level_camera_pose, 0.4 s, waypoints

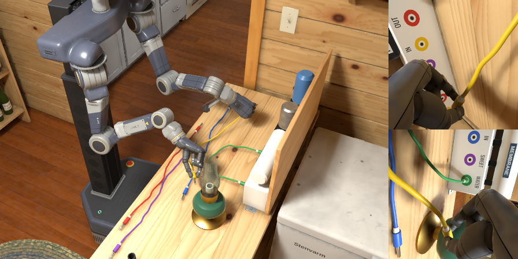R -6 1143 986, 3 64 -77, 99 7 9, 2, tips 14 34 124, 16 56 126, 7 45 63, -10 42 57, -22 41 51. L 230 1149 1354, 49 55 67, -59 -35 72, 2, tips 15 -35 124, 16 -58 125, 7 -45 64, -10 -41 57, -22 -41 52. Base. Camera 1235, 0 68 73, 100 1 0
R499786496503564423599507509002t500500500i500500500m500500500r500500500l500500500 L557787589549555567441465572002t500500500i500500500m500500500r500500500l500500500 B500500500

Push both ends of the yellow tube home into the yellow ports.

R516784516519564426594511534000t503518494i503482493r499501499l501499500 L570785594561545565462444574001t502484494i503516494m500500499r499498498l500499499
